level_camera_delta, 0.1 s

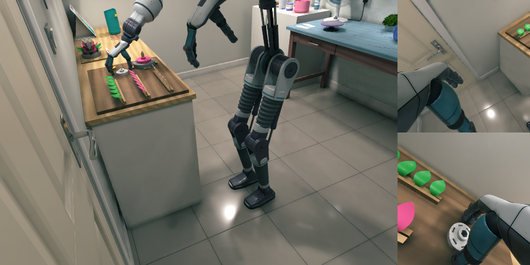R -507 557 1545, -1 100 0, -92 0 -38, 84, tips 22 6 153, 33 111 155, 9 110 154. L 26 250 822, 27 96 12, 87 -30 39, 119, tips 22 14 152, 30 -130 154, 6 -130 154. Base. Camera 1398, -4 56 83, 100 7 0

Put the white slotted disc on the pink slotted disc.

R501505500500500500500t500500500i500500500m501500500 L500500500 B500500500
